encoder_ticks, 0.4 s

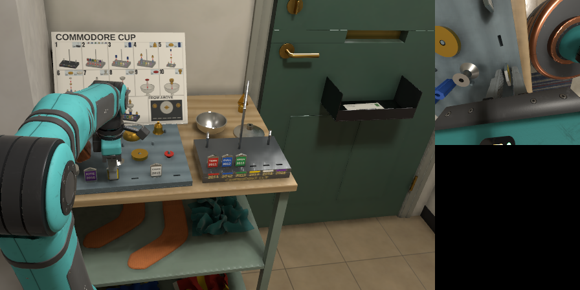R joints -4 -19 131 0 67 -102, 438 24 827, 0 0 -100, -96 -27 0, 19. Camera -502 -244 1590, 82 0 -57, 5 -100 8
2006,1835,3540,2046,2816,890,19

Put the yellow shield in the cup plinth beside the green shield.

2006,1835,3540,2046,2816,889,0
